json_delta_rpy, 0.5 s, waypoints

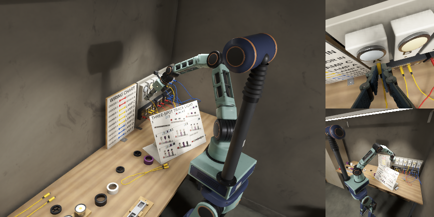R 700 -152 256, 56 14 -82, 23 -97 -1, 11. Base. Camera -379 1001 1036, 55 -68 -48, -74 -67 10

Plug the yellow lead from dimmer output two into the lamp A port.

{"arm": {"position": {"x": 0.5, "y": -0.8, "z": -0.2}, "rotation": {"roll": -0.1, "pitch": -0.6, "yaw": 0.0}, "grip": 0.18}, "base": {"forward": 0.2, "left": 0.1, "turn_left": 0.0}}
